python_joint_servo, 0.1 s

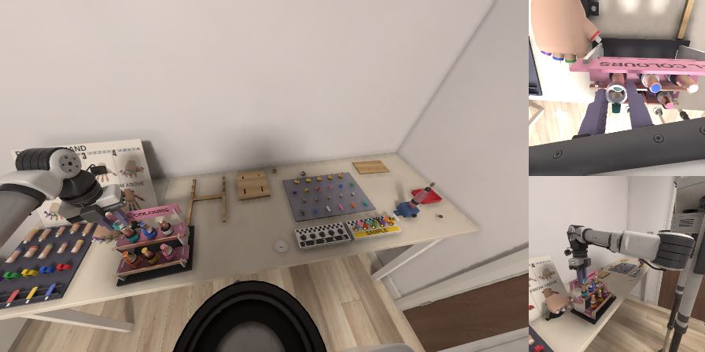R joints -98 96 82 104 82 96 157, 582 355 177, 0 0 -100, 30 -95 0, 25. Torso joints 636. Base. Head -10 45. Camera 250 -14 630, 70 -12 -71, -17 -98 0
arm.servo_j([-1.713, 1.674, 1.438, 1.808, 1.437, 1.679, 2.732])
arm.gripper.move(0.025)
torso.move(0.636)
base.move(0.000, 0.000, 0.000)
head.move(-0.175, 0.784)

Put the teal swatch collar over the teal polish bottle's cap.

arm.servo_j([-1.715, 1.654, 1.464, 1.820, 1.462, 1.657, 2.719])
arm.gripper.move(0.022)
